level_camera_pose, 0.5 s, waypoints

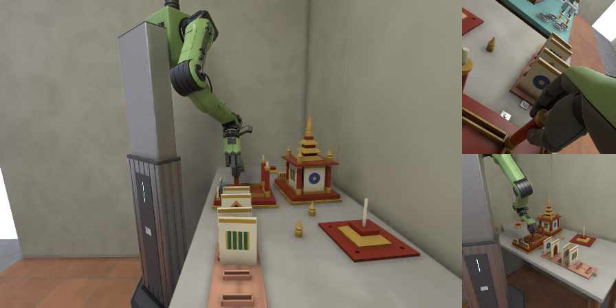R 13 223 778, 1 100 -4, -2 -4 -100, 15, tips 15 33 124, 24 63 126, 6 62 125, -10 36 63. Base. Camera 354, -1 19 98, 100 3 0
R503556445501600496498496400015t500500500i500500500m500500500r500500500 B500500500

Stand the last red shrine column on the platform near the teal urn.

R505542448500600497513497401033t500490500i500507500m500508500r500503502
